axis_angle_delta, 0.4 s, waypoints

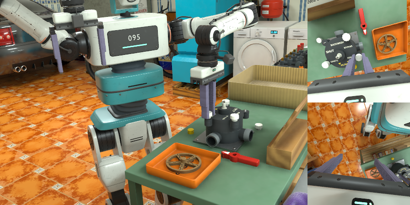R 290 -234 308, 0 0 -100, 0 100 0, 128. L 463 126 116, 0 0 -100, 41 -91 0, 25. Camera 1325 -416 528, -87 35 -34, 40 91 -7

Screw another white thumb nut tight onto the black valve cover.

right position: 0.0 0.0 0.0; rotation: 0.13 0.00 -0.99 0.1
left position: 0.0 0.0 0.5; rotation: 0.00 0.00 -1.00 50.8; gripper: 0.0
